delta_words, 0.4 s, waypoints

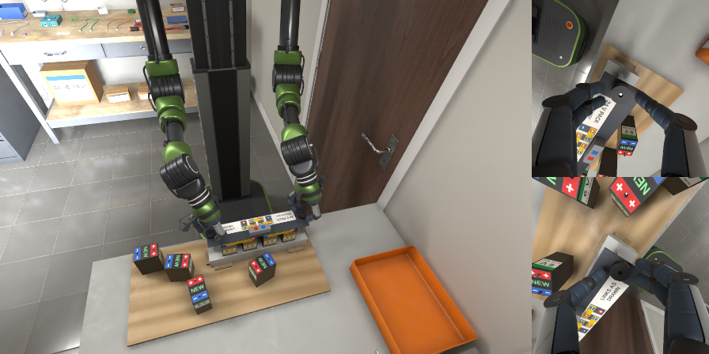R -140 734 448, 0 100 2, -81 -1 58, 41, tips 0 -30 145, 12 28 146, -12 28 146. L 153 734 530, 0 100 1, 64 1 -77, 40, tips 0 29 145, 12 -29 146, -12 -28 146. Base. Camera 901, 3 73 68, 100 -4 0

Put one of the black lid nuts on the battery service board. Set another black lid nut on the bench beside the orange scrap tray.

R right 1 down 5 near 1 tipnear 1 cw 23 close 1t500500500i500500500m500500500 L down 5 near 2 tipnear 1 cw 24 open 1t500501500i500500500m500500500 B500501500
